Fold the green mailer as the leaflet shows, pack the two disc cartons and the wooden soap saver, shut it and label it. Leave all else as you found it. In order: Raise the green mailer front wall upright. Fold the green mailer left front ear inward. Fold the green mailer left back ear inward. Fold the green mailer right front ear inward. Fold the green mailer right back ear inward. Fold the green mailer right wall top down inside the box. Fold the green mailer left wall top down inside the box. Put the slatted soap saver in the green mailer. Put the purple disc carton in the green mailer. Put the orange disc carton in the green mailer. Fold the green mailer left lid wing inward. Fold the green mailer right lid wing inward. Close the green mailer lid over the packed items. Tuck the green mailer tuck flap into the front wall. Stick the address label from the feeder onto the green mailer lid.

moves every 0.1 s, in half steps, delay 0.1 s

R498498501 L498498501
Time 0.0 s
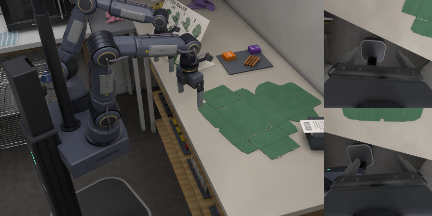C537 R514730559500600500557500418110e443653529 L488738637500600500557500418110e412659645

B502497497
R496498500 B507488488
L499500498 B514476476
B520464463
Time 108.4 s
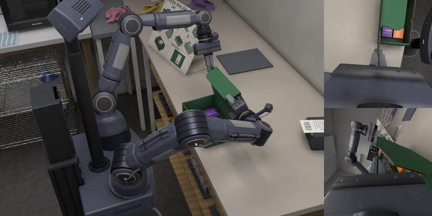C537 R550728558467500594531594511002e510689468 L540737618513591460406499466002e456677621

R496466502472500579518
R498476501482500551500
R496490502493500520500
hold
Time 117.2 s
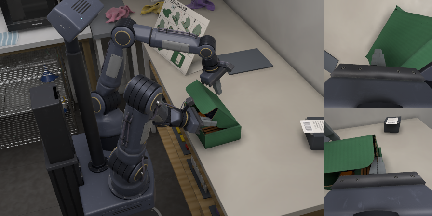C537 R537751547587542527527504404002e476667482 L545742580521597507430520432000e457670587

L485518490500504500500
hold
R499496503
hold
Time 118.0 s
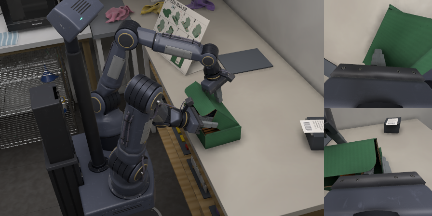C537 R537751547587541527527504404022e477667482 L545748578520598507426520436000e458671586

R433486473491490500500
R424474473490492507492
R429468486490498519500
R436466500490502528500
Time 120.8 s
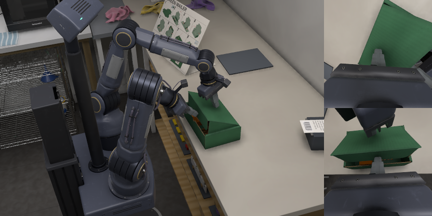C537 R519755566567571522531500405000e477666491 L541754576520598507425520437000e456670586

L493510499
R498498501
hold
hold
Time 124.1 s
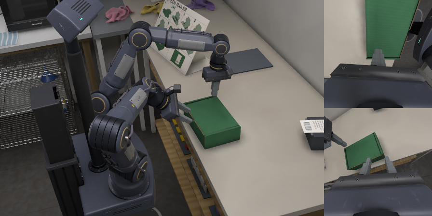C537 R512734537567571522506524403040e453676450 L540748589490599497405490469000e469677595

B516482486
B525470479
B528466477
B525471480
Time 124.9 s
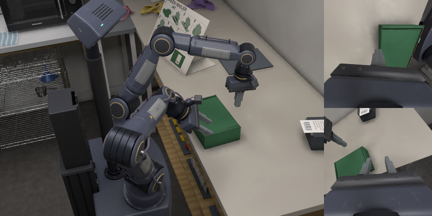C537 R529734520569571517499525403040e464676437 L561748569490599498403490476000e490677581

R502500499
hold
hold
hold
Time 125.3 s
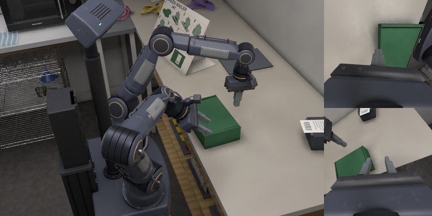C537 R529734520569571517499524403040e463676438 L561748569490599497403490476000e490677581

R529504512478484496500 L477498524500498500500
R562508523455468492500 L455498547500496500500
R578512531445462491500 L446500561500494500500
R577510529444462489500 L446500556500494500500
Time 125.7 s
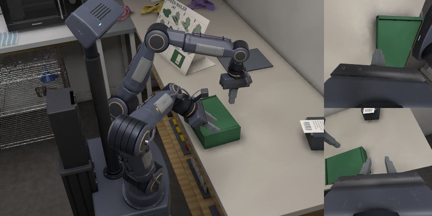C537 R537735523569572512514504401040e468672444 L555748575490599497404490475000e486675584

R579510528444460489500 L445498555500496500500
R578508526446460488500 L445496555500496500500
R578508526446462488500 L446498556500494500500
R580508527444462489500 L450498554500494500500
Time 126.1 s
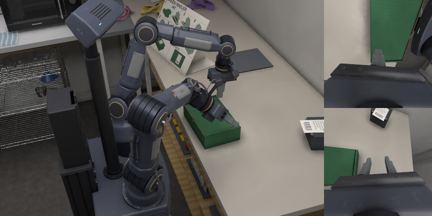C537 R554737529572570504539465415040e480667459 L544748587490599497405490471000e475670591

R579508528444460489500 L466498534
R579508528444460489500 L486498512
R582510526446462488500
R589512529446462488500
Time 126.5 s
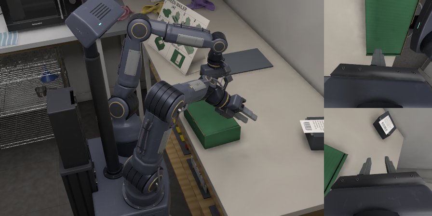C537 R571739535576565497555433450040e492667472 L538748593490599496405490469000e468669596

R596516530449464486500
R599522528456470483500
R601532523467478481500
R601538518481488481500
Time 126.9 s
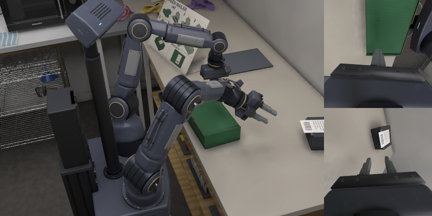C537 R592744541583555495554417490040e504671485 L538748593490599496405490469000e468669595

R596540514491494480500
R591540512498498480500
R558528507500500487500
R524510503501500493500
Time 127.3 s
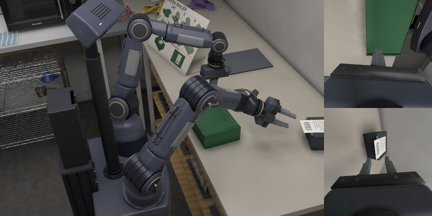C537 R612753544590544495544410498040e517680497 L539748593490599496405490469000e468669595

hold
hold
hold
hold
hold
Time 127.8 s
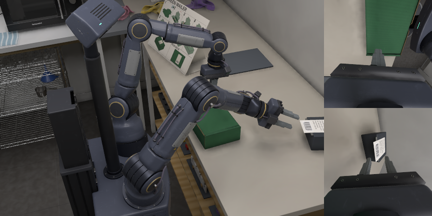C537 R614753544591542495542409498040e519682499 L539748593490599496405490469000e468669595

hold
R498498496
hold
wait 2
R517516502
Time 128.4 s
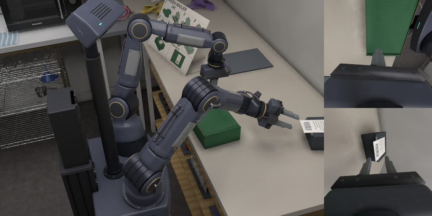C537 R614753544591542495542409498040e519682499 L539748593490599496405490469000e468669595

R537530505500500500496
R549528503
R547512499
R530502497
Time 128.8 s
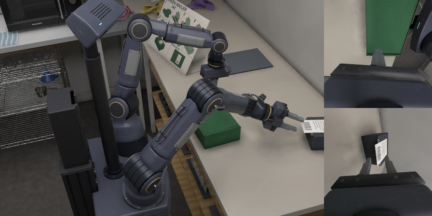C537 R620758545590542495542409498040e523687502 L539748593490599496405490469000e468669595

hold
hold
R497498499502500499464
hold
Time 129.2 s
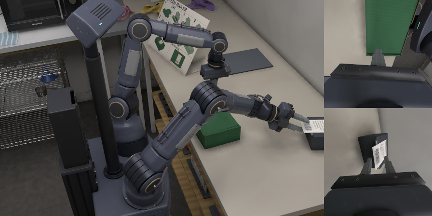C537 R624759544591542495542409498036e525689502 L538748593490599496405490469000e468669595

hold
hold
hold
hold
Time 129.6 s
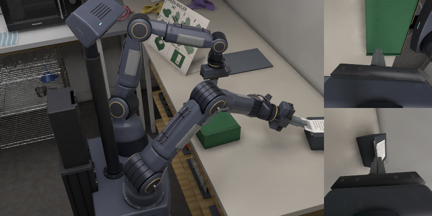C537 R625757544591541495541409498000e525688502 L538748593490599496405490469000e468669595

R488490499499500503500
R479470500500500500500
R467446502501500493500
R460432501500500487500
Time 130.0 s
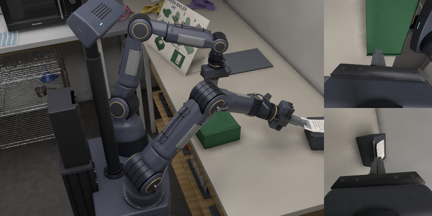C537 R623755545591541495541409498000e524687501 L539748593490599496405489469000e468669595

R450426504499498489500
R434426508499496494500
R415454516499492498500
R398484526500488500500
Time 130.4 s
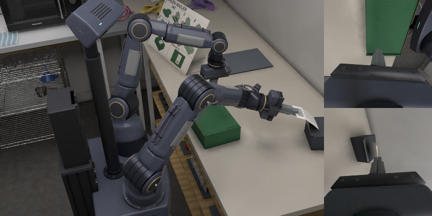C537 R613741546594534497534406499000e514678497 L538748593490599496405490469000e468669595

R392500527500488500500
R388502529500488500500
R392502527500486500500
R388504529500486500500
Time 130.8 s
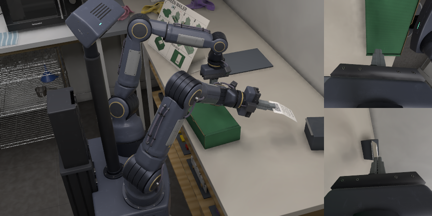C537 R591739551594534505534406502000e505672493 L538748593490599496405490469000e469669595

R390504528500488500500
R390504528501486502500
R388504529501486502500
R390502528500488500500
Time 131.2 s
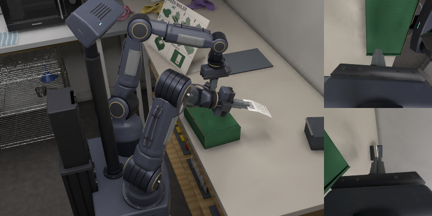C537 R567740557593534515533406505000e497669491 L539748593490599496405490469000e469669595

R390502528500488500500
R387502527500486500500
R393504526500486500500
R401504524500488500500
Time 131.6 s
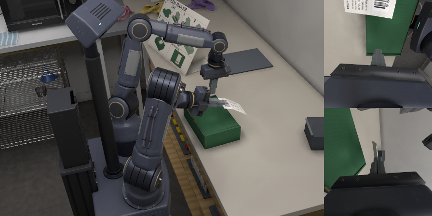C537 R544740563591534524533406509000e491667492 L538748593490599496405490469000e469669595

R436502516500492500500
R472500506
R493500499
hold
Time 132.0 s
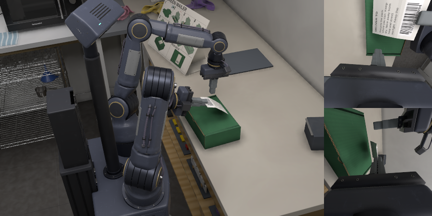C537 R530741567589534529532406511000e487666495 L538748593490599496405490469000e469669595

hold
hold
R500512500 L505504475
R500524500 L513510452
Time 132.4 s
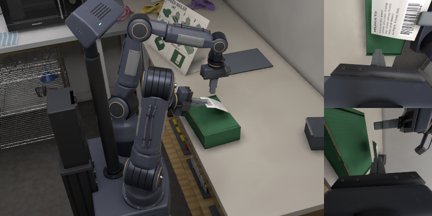C537 R530741567589534529532406511000e487666495 L539748593490599496405490469000e469669595

R498532496 L518512440
R495530496 L516512441
R491528496 L515512440
R486526496 L514514442e523506467
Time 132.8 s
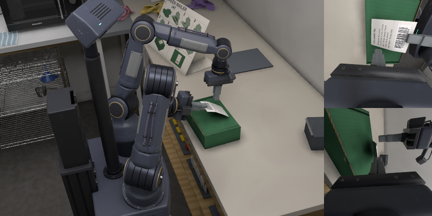C537 R530747567589534529532406511000e488668500 L542750582490599496405490469000e473669591

R484528495 L511522453e522506470
R486528496 L508530468
R489528497 L503536485
R491528496 L499536494
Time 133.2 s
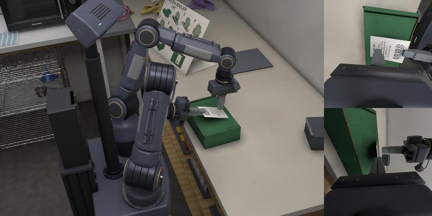C537 R527753566589534529532406510000e488669506 L545755573490599497405490469000e477671586

R494518497 L499530498
R497504499500500500514 L499520498
L497512499
hold
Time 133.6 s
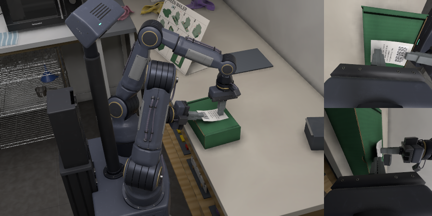C537 R526757565589534529532406511000e489671510 L545761572490599496405490469000e480672585

hold
hold
hold
R496496493498500501504
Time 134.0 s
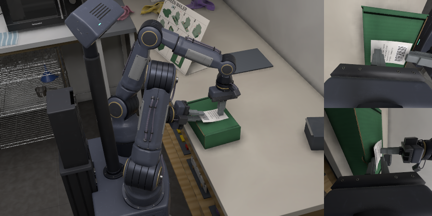C537 R526757566589534529532406511014e489671510 L545761572491600496405490469000e480672585

R482484471497500506500
R471468443496500514507 L496506497
R486462419494500523500 L491494496
R510462406491502530507 L480482493
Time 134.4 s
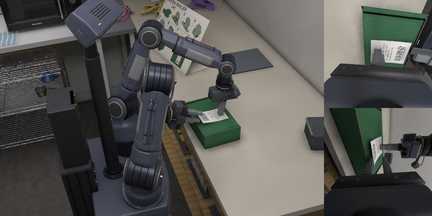C537 R523754560588539529537408512025e487667500 L545761572491600496405490469000e480672585

R523464399488502532500 L458484486
R523462399488500532508 L445496482
R523462399490500533500 L457514487
R520464407491500530500 L482524496
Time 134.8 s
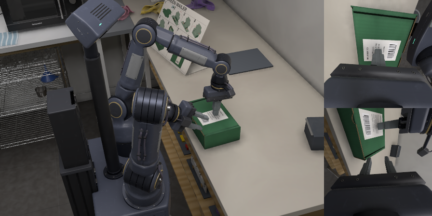C537 R527746540577559524556419519040e480666462 L538759570490599496405490469000e474669587

R512476441494500519500 L498518501
R503490480 L498506501
L493494499
L482482496
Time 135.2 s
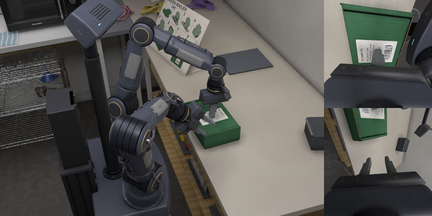C537 R529741527567570522567429521040e469672444 L536761569491599497405490469000e473669587

L459484488
L445496482
L459514488
L482522496
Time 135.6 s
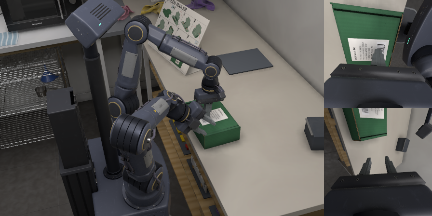C537 R530741527568570522567429521040e469672444 L529759567490599496405490469000e467667589

L497516499
L500510500
hold
hold
hold
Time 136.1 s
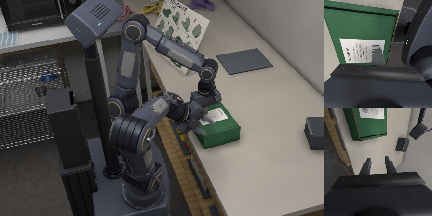C537 R529741527568570522567429521040e469672444 L527762566491599497405490469000e466667589

hold
R501500502
hold
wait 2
L494472510502496499510
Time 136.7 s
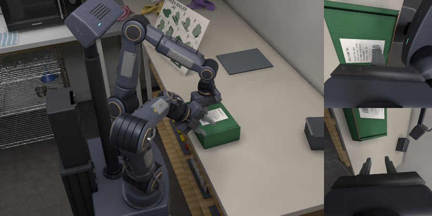C537 R530741527568570522567429521040e469672445 L527762566491599497405490469000e466667589

L484436525502490499516
L468416549502482495500
L456426569503476494528
L450432579503474494500
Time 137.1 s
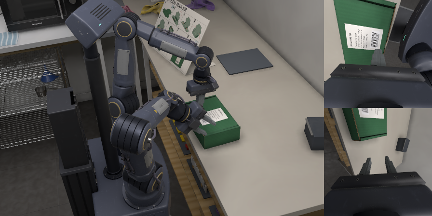C537 R530741527568570522567429521040e469672445 L522749573493600497409493460006e457666594

L450432579505472493527
L450432579505472493500
L452438571503474494500
L468460547503484496500
